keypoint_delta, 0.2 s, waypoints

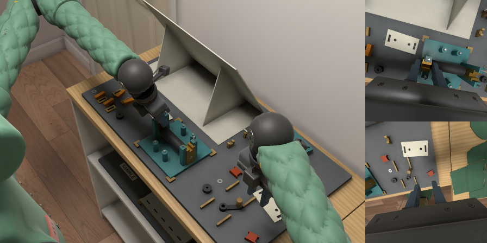R 164 862 578, 0 100 0, 61 0 -79, 30. L -73 943 897, 25 95 19, 62 0 -79, 30. Camera 1033, -1 73 68, 100 1 0

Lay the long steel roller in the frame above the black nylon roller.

R506506518497500516500502489 L499481501
